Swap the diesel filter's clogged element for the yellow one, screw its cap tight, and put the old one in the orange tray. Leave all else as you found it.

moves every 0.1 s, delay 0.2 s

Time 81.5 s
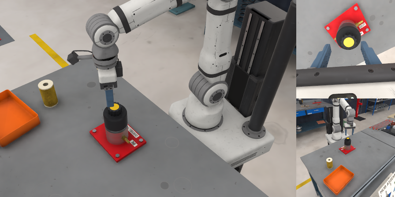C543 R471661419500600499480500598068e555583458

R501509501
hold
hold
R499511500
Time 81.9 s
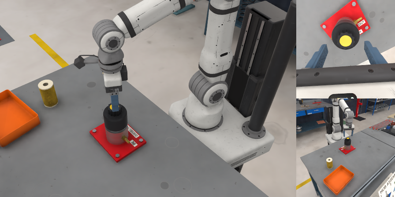C543 R474666421500600500482500598078e556583458

R499523500
R499528500
R500525500
R501515500
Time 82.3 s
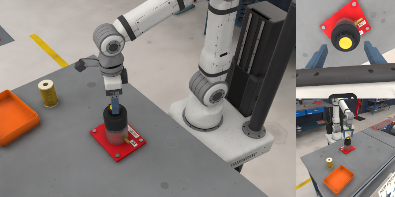C543 R473670421500600500482500598078e555583458

hold
hold
hold
R500500500500500500460
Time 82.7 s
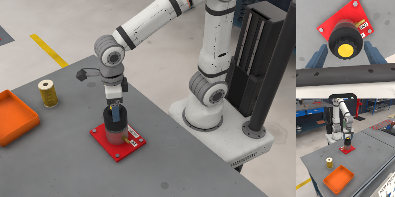C543 R474677421500600500482500598078e553583457

R500500500500500500460
R500500500500500500460
R500500500500500500460
R500500500500500500467
hold
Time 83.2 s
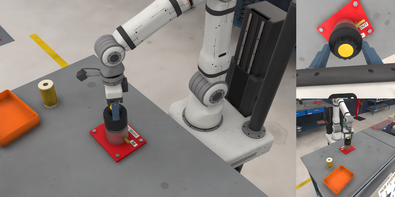C543 R474677420500600500482500598063e553583457

hold
hold
R500499500500499500500
R500498500500498500500
R500497500500498500500
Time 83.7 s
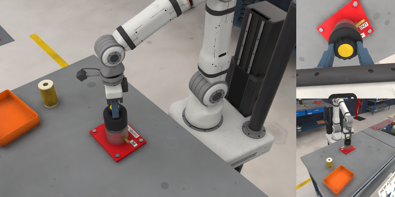C543 R474677421500600500482500598045e553583457

hold
R500496500
R500495500
R500497500
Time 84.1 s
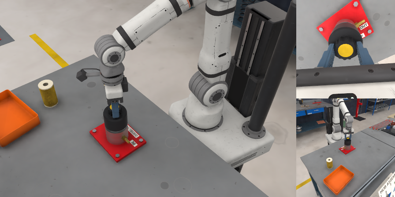C543 R474677421500600500480500598045e553583457

hold
hold
R500490500
R500480500
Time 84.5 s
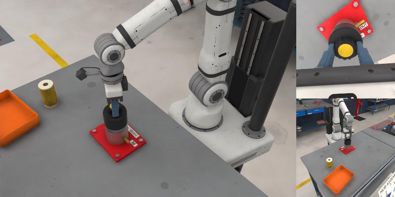C543 R473676421500600500479500598045e553583457

R500469500
R500465499
R493470494
R485480486500499500500
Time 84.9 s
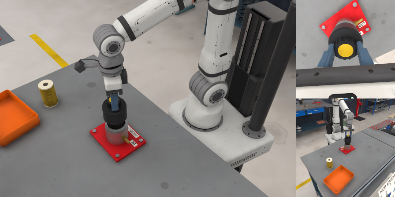C543 R473667420500600500479500598045e555583458

R473495477500498500500
R466506470500497500500
R462517467500497500500
R462525467500497500500
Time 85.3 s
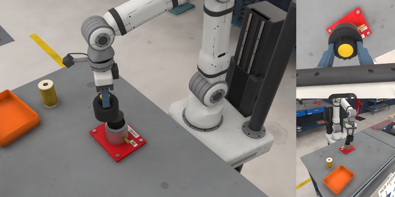C543 R466661414500600500478500597045e551583456

R466535471
R472542476499498501500
R481546483
R489544490
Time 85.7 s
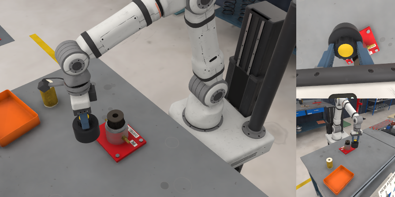C543 R451673401500600501474500597045e532586445

R495536495500500500500
R498526498
R500514500
R500505501
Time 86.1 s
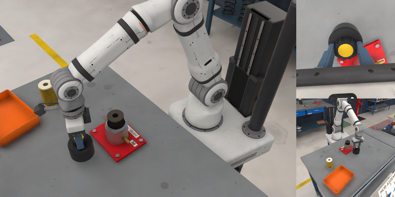C543 R447689397500600500473500596045e522591439

hold
hold
R500504500
R500509500
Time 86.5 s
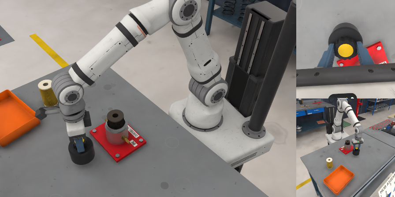C543 R447692397500600500473500596045e521591438

R500513500
R500513500
R500510500
R500507500
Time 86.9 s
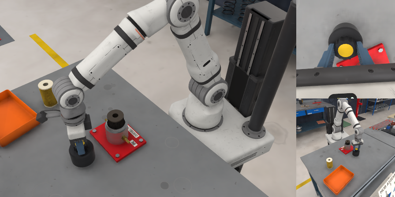C543 R447696397500600500473500596045e520592438

R501504500
hold
hold
hold
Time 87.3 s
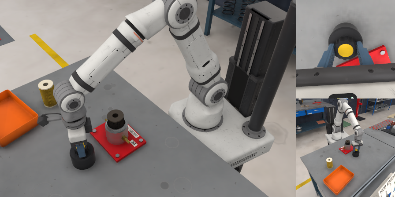C543 R447698397500600500473500596045e518593437

R500500500
R500502500
R500504500
R500500500
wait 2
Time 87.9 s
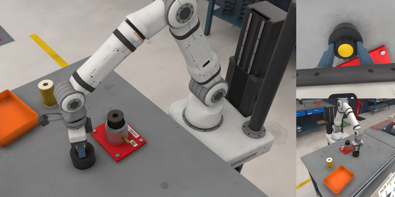C543 R447698397500600500473500596045e518593437

hold
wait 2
R500500500500500500513
hold
hold
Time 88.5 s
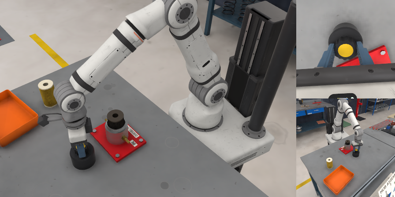C543 R447698397500600500473500596045e518593437

hold
R500498501500500500527
R500489501
R500476501
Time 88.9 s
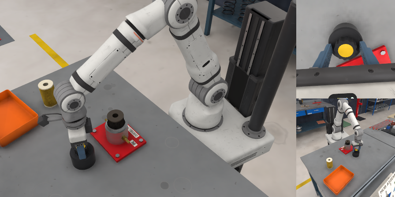C543 R447698397500600500473500596062e518593437

R503463502
R506455505500501500500
R514455512
R522461519500502500500
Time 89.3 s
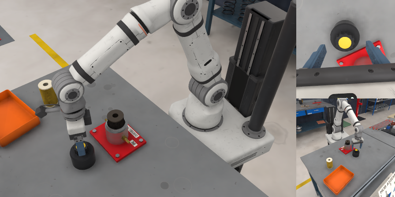C543 R448685398500600500474500596085e524590440

R531473527500502500500
R537483532500503499500
R539493534501503499500
R538500533501504500500
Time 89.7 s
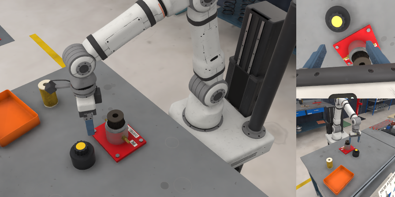C543 R459673408500600500477500597085e539585449

R532508527500503500500
R524515521500503499500
R512526512
R504534504
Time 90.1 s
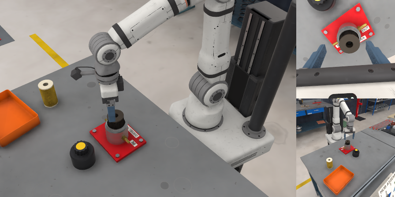C543 R472674419499600499480500598085e551583456

R500534500
R500527500
R501515500
hold
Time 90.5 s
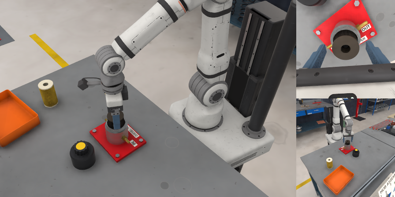C543 R474687421501600500482500598085e549583455

R500500500
hold
R499500500500500500460
R500500500
hold
